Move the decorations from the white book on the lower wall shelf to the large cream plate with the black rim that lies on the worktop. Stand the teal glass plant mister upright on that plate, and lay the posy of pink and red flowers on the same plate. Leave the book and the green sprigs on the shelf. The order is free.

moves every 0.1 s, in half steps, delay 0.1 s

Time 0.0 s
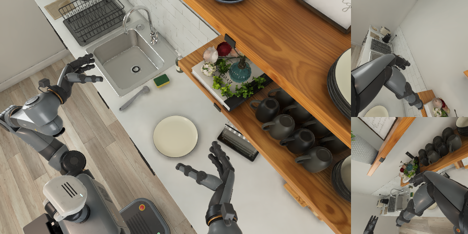C563 R503649298436516575573542553096t517487622i529606624m506607625r482607621e497714213 L419668384589520541545482412096t517513622i529394624m506393625r482393621e324715362

hold
R500496500 L500496500
R500486500e500486500 L500486500e500486500
R500474500e501474497 L500474500e499474503
R499462498e501462497 L499462498e501462502
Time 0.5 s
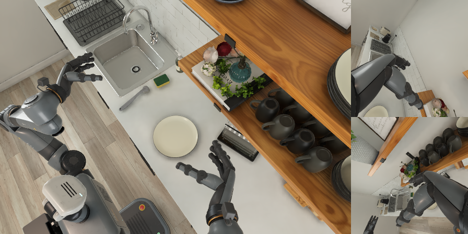C563 R503647298436516575573542553096t517487622i529606624m506607625r482607621e497712213 L419666384589520541545482412096t517513622i529394624m506393625r482393621e324714361

R499454498e499456503 L499452498e499454496
R497448499e498450508 L499446498e499450491
R500452500e499454506 L500454500e499454496
R501456502e499456503 L500456500e500458500
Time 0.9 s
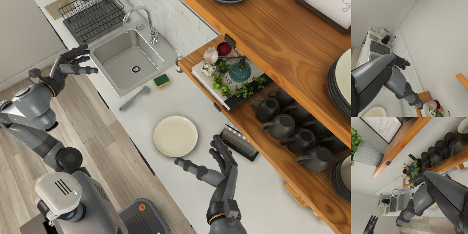C563 R503636298436517575573542553096t517487622i529606624m506607625r482607621e497703214 L419655384589520541545482412096t517513622i529394624m506393625r482393621e324704360

R501458502e500458500 L501458502e500458500
R500458500e500460500 L501460502e500460500
R499460498e500462500 L500460500e500460500
R499460498e500462500 L499460498e500462500
